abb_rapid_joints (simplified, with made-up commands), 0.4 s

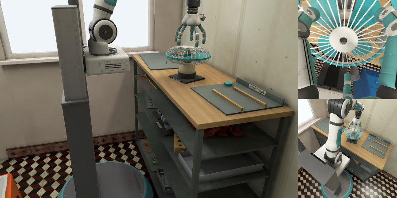R joints -7 14 106 3 61 128, 546 71 1124, -1 4 -100, -54 -84 -3, 145, tips 0 -81 147, 76 -25 147, 47 65 147, -47 65 147, -76 -25 147. Torso joints 742. Base. Camera -49 -1188 1359, 25 88 -40, 96 -27 0
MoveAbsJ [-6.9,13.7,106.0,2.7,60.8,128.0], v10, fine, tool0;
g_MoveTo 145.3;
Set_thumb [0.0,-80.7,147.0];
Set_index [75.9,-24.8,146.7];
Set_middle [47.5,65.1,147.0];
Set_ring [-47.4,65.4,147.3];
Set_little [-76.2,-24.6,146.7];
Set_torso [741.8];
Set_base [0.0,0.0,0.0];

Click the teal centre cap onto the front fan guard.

MoveAbsJ [-0.9,19.0,96.5,2.1,65.0,119.6], v200, fine, tool0;
g_MoveTo 117.4;
Set_thumb [0.0,-70.5,147.1];
Set_index [59.9,-19.0,146.7];
Set_middle [36.8,50.7,146.9];
Set_ring [-37.8,51.4,146.7];
Set_little [-60.3,-19.7,146.7];
Set_base [0.0,0.2,0.0];
